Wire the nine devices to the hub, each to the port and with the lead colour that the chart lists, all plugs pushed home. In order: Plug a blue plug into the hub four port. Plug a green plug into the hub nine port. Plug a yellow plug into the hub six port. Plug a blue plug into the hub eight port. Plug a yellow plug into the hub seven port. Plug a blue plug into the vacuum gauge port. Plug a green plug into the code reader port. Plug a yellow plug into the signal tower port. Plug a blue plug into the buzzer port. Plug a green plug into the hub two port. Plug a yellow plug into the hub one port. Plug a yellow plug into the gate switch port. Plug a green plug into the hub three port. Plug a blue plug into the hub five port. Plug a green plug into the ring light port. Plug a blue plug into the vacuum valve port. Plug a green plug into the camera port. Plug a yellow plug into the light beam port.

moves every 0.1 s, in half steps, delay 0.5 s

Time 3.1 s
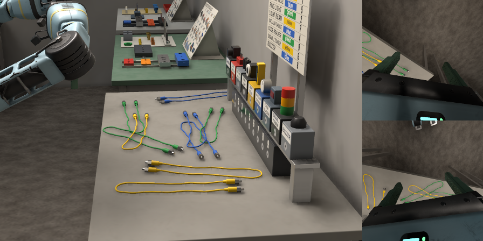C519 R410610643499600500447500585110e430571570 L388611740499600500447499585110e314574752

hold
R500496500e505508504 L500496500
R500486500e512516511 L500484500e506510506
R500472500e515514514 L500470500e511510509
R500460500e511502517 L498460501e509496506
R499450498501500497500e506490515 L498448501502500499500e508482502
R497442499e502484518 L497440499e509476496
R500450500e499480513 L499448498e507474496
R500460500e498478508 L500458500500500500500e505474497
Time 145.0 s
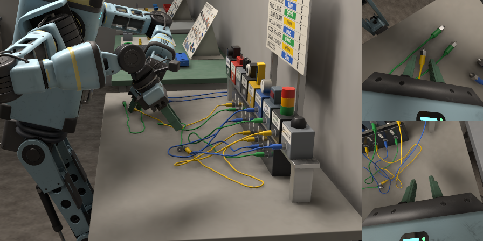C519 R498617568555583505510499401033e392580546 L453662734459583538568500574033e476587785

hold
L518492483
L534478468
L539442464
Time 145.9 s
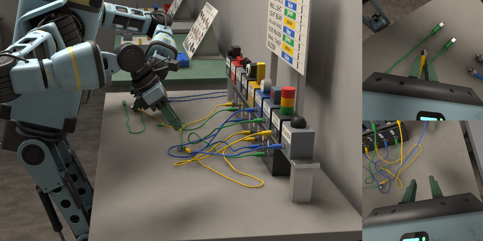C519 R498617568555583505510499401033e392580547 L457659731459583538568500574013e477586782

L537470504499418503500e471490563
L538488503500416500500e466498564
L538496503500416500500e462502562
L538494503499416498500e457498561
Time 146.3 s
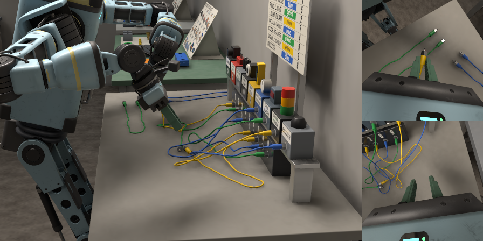C519 R498617568555583505510499401033e392580546 L462638726457583534562500579013e479574782

L538498503499414498500e454500560
L540496502500416500500e454498557
L541496504500416500500e454498553
L541496504502416499500e452494550
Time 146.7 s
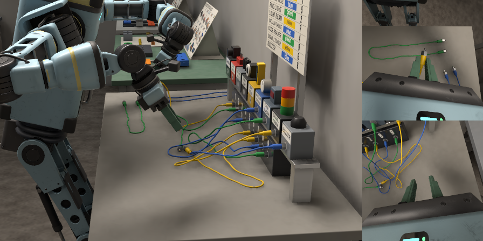C519 R498617568555583505510500401033e392580547 L470630727444583505508500600013e473571795

L541496504502416499500e453492544
L541496504500414500500e455490540
L541496504500416500500e457488536
L541496504500416500500e466486525
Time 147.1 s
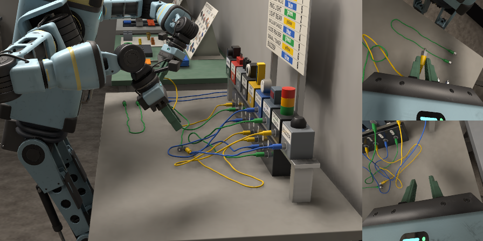C519 R498617568555583505510499401033e392580546 L479629728453583471447500585013e464570808

L539496505500422500500
L535498505500426500500
L534496504500428500500
L532498505501430502500e503502498
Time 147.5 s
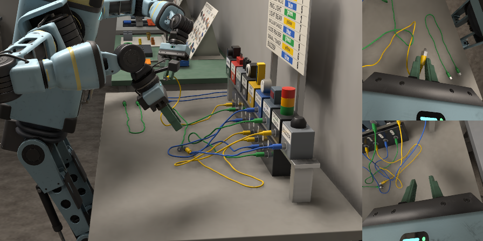C519 R498617568555583505510499401033e392580547 L488629728481584450406499535013e454569817

L532496505501430502500e508528494
L536496507501426502500e515550487
L540498509500420500500e529544475
L543498507500416500500
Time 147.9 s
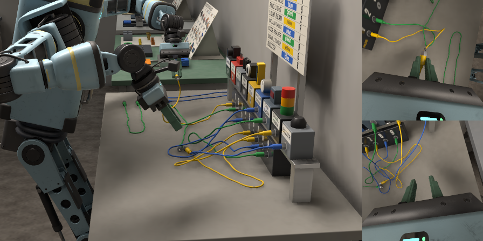C519 R498617568555583505510499401033e392580547 L496628729513584448403500477013e448566822

L548498506500414500500
L567500510501416502500
L586506512499422503500e564506430
L597510511498446501500e551502439
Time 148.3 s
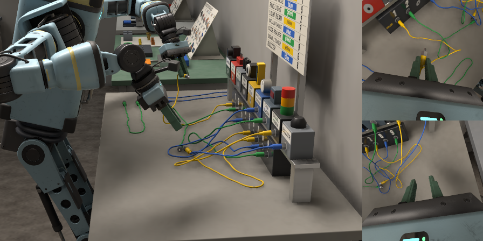C519 R498617568555583505510499401033e392580546 L503627730537585462428500431013e450571820

L597512511500472500500e536502454
L579512509500488500500
L553508507
L527504504
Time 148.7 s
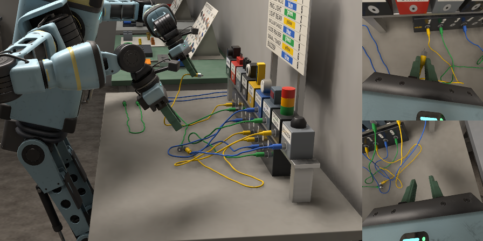C519 R497617568555583505510499401033e392580546 L515627732552585491483500401013e461576810

hold
hold
hold
L501502502
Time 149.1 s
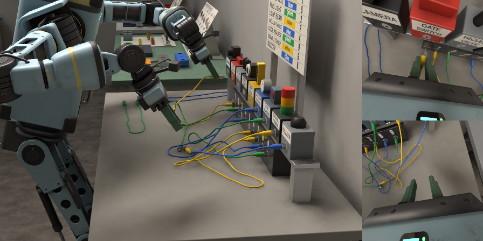C519 R498617568555583505510499401033e392580547 L533629734552585505510500401013e470577799

hold
L504500502
L509500503501500502500
L514498503
L516498502
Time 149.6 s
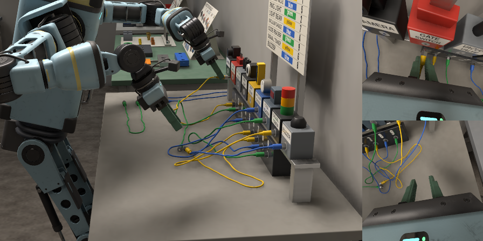C519 R498617568555583505510499401033e392580547 L538630735552585505511500401013e470577798

L516500502
L514500503
L511500502
hold
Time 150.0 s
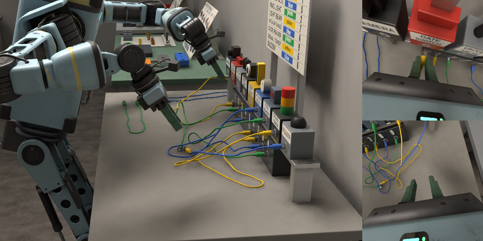C519 R498617568555583505510499401033e392580547 L539630735552585506511500401013e471577798

L508500502501500497500
hold
hold
L514500503
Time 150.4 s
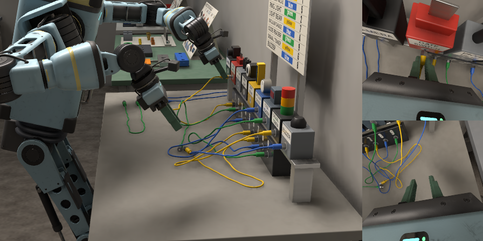C519 R497617568555583505510499401033e392580547 L542630736551586506511500401013e471577797

L519500504
L525500505
L529500504
hold
hold
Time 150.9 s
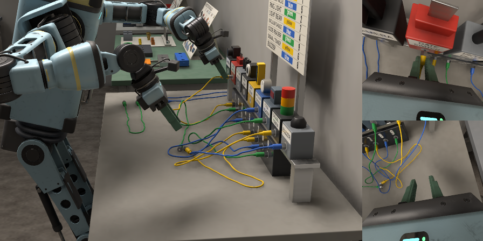C519 R497617568555583505510499401033e392580547 L542630736551586506510500401013e471577797

L509500503
L499500503
L498500501
hold
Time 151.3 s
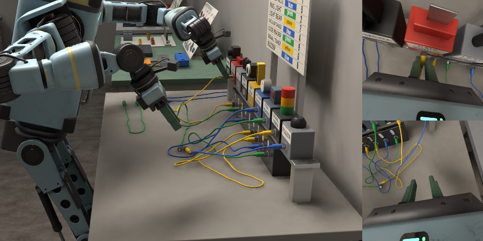C519 R497616568556583505510499401033e392580547 L543630736550586506510500401013e472577796

hold
L498498501500500500513
hold
hold
